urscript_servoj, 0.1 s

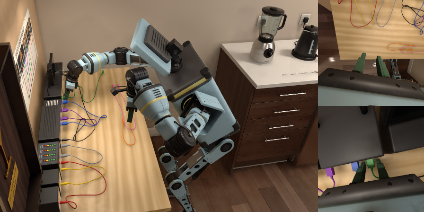R joints 116 37 -83 66 74 -73 30, 719 -312 51, 36 0 -93, 0 -100 0, 31. L joints 148 58 -71 113 115 -115 50, 410 287 320, 13 -3 -99, -22 -98 0, 31. Torso joints 332. Base. Camera 566 1364 1184, -20 -78 -59, -97 22 5
servoj([2.0328, 0.6505, -1.4476, 1.1451, 1.2935, -1.2721, 0.5180]) # right
rq_move(183) # right
servoj([2.5753, 1.0139, -1.2396, 1.9703, 2.0067, -2.0053, 0.8735]) # left
rq_move(183) # left
set_torso([0.332])
set_base([0.000, 0.000, 0.0000])

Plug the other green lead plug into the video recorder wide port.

servoj([2.0714, 0.6912, -1.4311, 1.2040, 1.2879, -1.3383, 0.5903]) # right
